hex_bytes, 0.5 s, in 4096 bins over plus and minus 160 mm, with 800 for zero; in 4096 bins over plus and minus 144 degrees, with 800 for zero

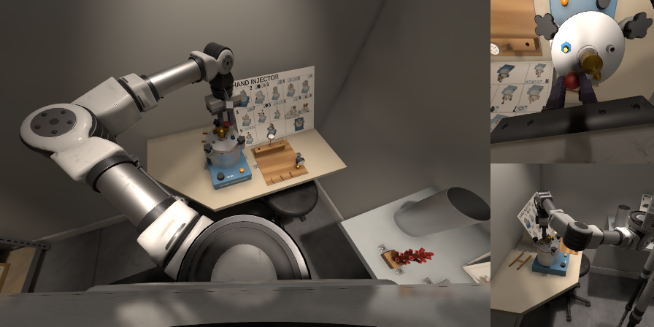R -72 423 483, 0 100 -1, -85 -1 -53, 24. Base. Head -1 55. Camera 625, 0 82 57, 100 0 0

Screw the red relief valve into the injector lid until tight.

7F680B8028018019AAFFF800800800800800
